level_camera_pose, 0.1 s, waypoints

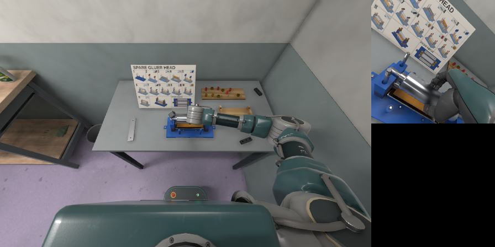R 26 624 395, 0 100 0, 1 0 100, 37, tips 16 21 124, 24 74 125, 7 74 125, -10 43 56, -22 41 51. Base. Head 0 60. Camera 734, 0 86 50, 100 0 0
R506656349500600500501500600037t500500500i500500500m500500500r500500500l500500500 B500500500 E500500

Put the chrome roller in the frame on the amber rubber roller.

R506657349500600500500500600023t502525493i499486497m499487496l501499502 E496499
